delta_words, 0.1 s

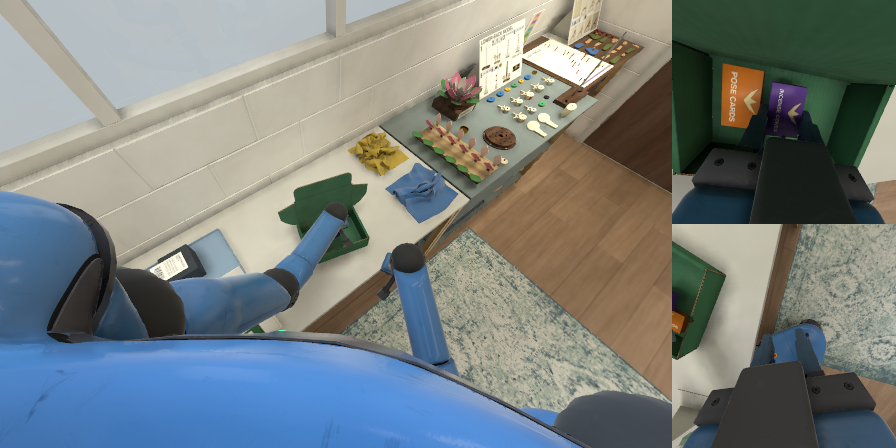R 186 777 273, 9 98 19, 90 0 -44, 32. L -13 903 491, -5 97 25, 93 -5 37, 44. Base. Head 13 60. Camera 962, 0 87 50, 100 0 0

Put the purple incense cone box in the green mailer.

R right 0 L left 2 down 27 away 7 tipaway 0 close 11 B500500500 E499500
